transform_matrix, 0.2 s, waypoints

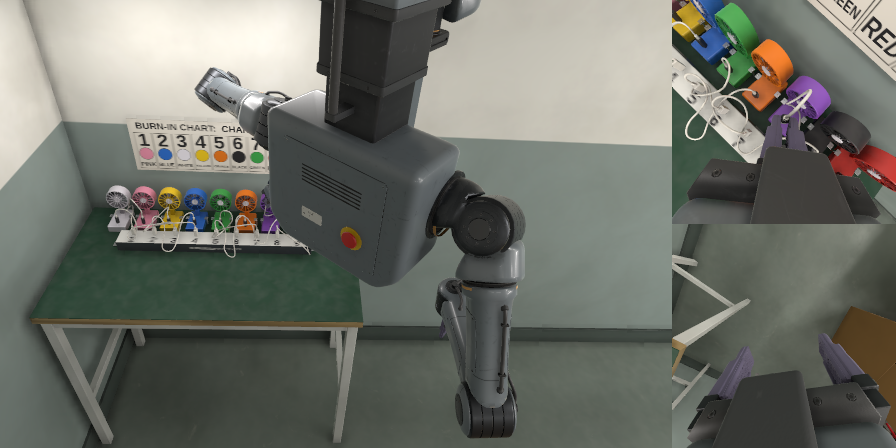R 219 -234 126, 0 0 -100, 0 -100 0, 94. L 282 542 150, 12 55 -83, 97 -24 -2, 11. Base. Camera -625 -412 1133, 63 46 -63, 63 -77 7
right matrix: 1.000 0.000 0.001 0.219 0.000 -1.000 0.001 -0.234 0.001 -0.001 -1.000 0.126; gripper: 0.094
left matrix: 0.205 0.971 0.120 0.282 0.802 -0.237 0.548 0.542 0.561 -0.016 -0.828 0.150; gripper: 0.011
base: 0.000 0.000 0.000

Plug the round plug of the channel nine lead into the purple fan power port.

right matrix: 1.000 0.000 0.001 0.219 0.000 -1.000 0.001 -0.235 0.001 -0.001 -1.000 0.126
left matrix: 0.205 0.970 0.131 0.286 0.802 -0.243 0.546 0.545 0.561 -0.007 -0.828 0.144; gripper: 0.000
